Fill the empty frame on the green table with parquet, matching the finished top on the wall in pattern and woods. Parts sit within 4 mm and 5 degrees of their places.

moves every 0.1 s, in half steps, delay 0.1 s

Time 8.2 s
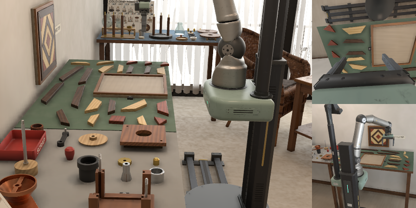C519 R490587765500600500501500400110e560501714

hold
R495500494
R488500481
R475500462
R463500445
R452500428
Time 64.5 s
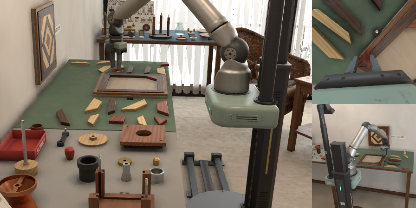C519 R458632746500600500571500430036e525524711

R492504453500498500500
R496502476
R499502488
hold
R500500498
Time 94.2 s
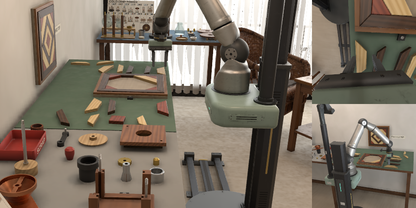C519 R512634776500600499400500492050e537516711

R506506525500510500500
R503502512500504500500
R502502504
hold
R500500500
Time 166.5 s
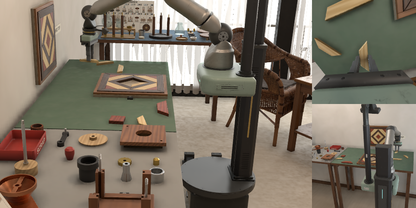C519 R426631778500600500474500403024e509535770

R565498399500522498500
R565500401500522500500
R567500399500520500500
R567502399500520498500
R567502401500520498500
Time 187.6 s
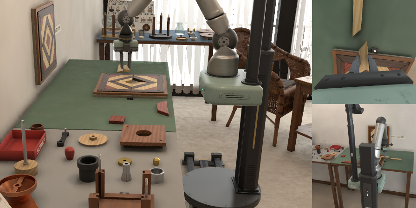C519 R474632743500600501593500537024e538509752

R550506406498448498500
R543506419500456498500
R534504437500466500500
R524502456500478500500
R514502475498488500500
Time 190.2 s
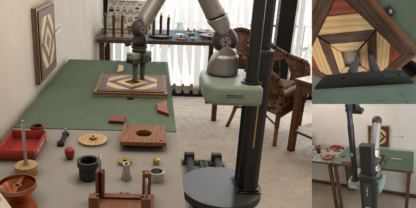C519 R487637721500600500570500571030e539509746

hold
R500488500
R500478498500500500531
R499474490500502500500
R496476476500504500500
R495484447500510500500
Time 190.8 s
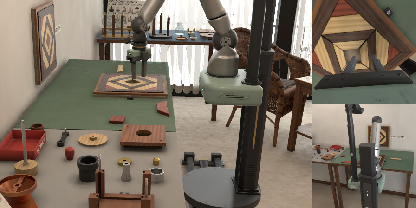C519 R487632719500600500571500570061e542507745

R491494421500516500500
R487498398500522500500
R486498384500526500500
R487498376500528500500
R485500374500528500500
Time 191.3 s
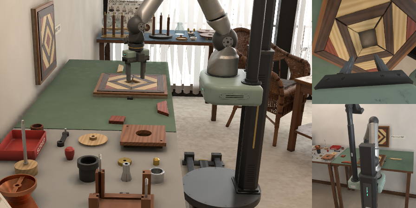C519 R483630690500600501585500553061e536512732

R485500374500528500500
R485502374500528500500
R485502376498528500500
R485504376498528500500e485546420
R485506376500528502500e487552417
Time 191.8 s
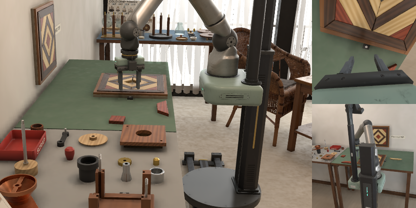C519 R479631658501600500595499531061e529523712

R487506374500528502500e487560419
R485508376498528500500
R484510378498528500500
R486510388500526502500
R489510401500522502500
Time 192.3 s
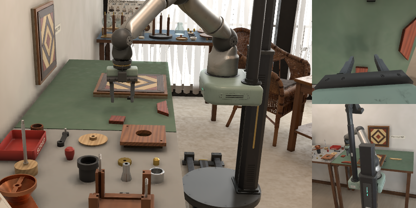C519 R475633624501600500600499504061e525544689

R490508425498516502500
R493506447498510500500
R495502469500506500500
R497502486
R498500496
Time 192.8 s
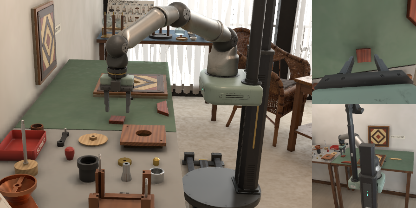C519 R473634608501600501600499492061e525559679

hold
hold
hold
hold
R500512500
R502524500
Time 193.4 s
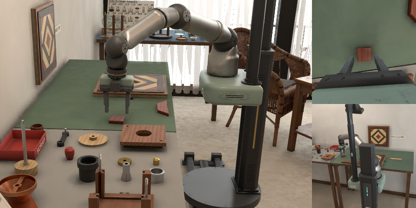C519 R473635608500600500600500492061e525559679

R500528500
R500522500
R500514500
R500508500
hold
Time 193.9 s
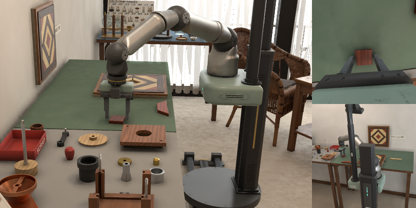C519 R473641608500600501600500492061e525561679

hold
R500500500500500500460
R500500500500500500460
R500500500500500500460
R500500500500500500490
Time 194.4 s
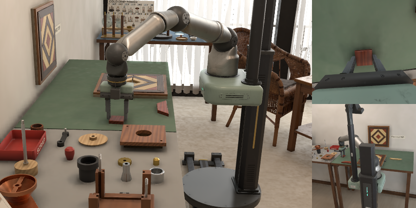C519 R473641608500600501600500492050e525561679

R500500500500500500490
R500500500500500500490
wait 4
R500482500
R500464502
R501456512500498500500
R502460524500496500500
R502474548500490500500
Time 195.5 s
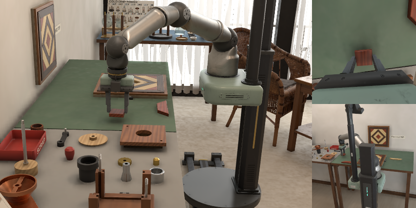C519 R473632612500600500600500495050e525554682

R504490573500484500500
R506496595500478500500
R509494609500474500500
R508494617500472498500
R508498617500470498500
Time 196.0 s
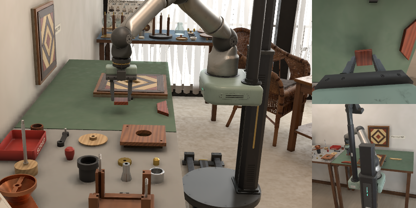C519 R475631641500600500598500518050e526532701

R506500617502472498500
R508500617502472500500
R508500617500472500500
R508502617500472498500
R506504617502472498500
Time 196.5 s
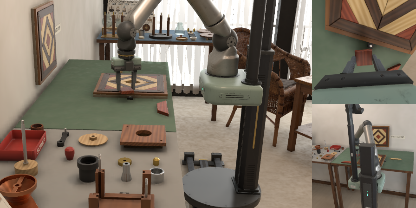C519 R477631670500600500591500542050e529519721

R506504615502472500500
R508504615500472500500
R508504615500472500500
R507506605500476500500
R504506593500478498500
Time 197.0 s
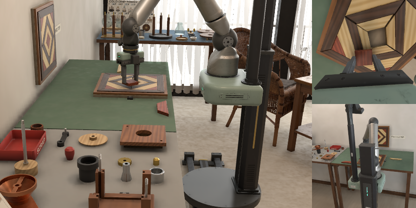C519 R479633704500600500575500566050e534512738

R504504571502482498500
R504502549502490500500
R502502526500494500500
R499502514
R500500504
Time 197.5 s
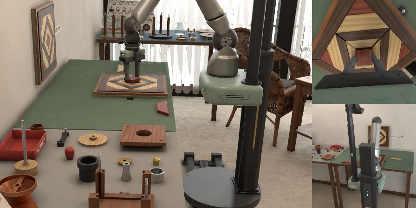C519 R480633713500600500570500572050e536510744

hold
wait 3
R500502500
R500508502
R500510502
R500510500
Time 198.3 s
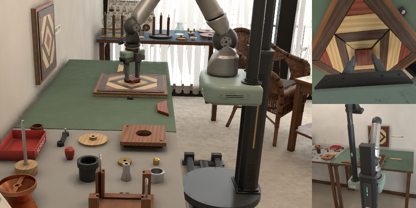C519 R480634714500600500570500571050e535511744

R500510500
R500512500
R500510500
R500506500
R500502500500500500510
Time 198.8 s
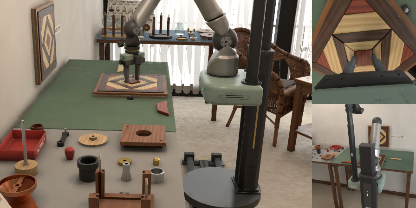C519 R480637714500600500570500571050e533512744

R502500500500500500506
hold
hold
hold
hold
R500482500
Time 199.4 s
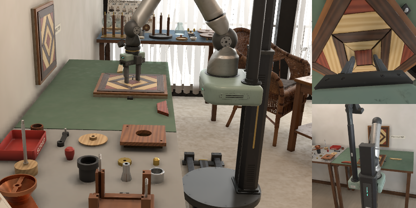C519 R480637714500600500570500571056e533512744

R498460500500500500540
R496440502500500500540
R493426507500500500540
R489412513500500500513
R483404517
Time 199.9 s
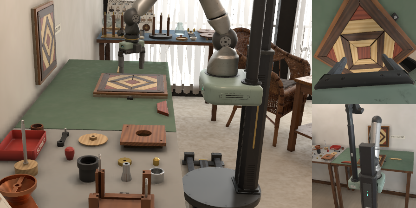C519 R478616716500600500570500571110e544506746

R478402520
R474404526
R471412530
R474426528
R478444522
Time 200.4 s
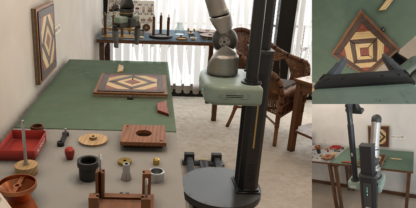C519 R471593723500600500570500571110e552503748

R483462517
R489482509
hold
R500500500
hold
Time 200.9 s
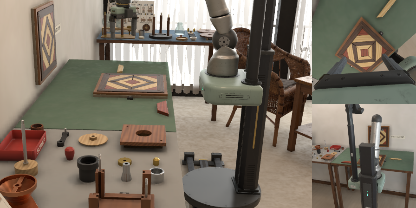C519 R469589724500600500570500571110e552503748

hold
hold
hold
hold
hold
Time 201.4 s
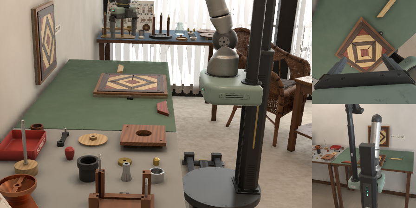C519 R469589724500600500570500571110e552503748

hold
hold
hold
hold
hold
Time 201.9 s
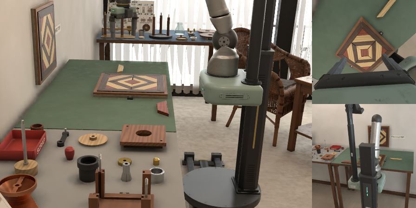C519 R469589724500600500570500571110e552503748

done
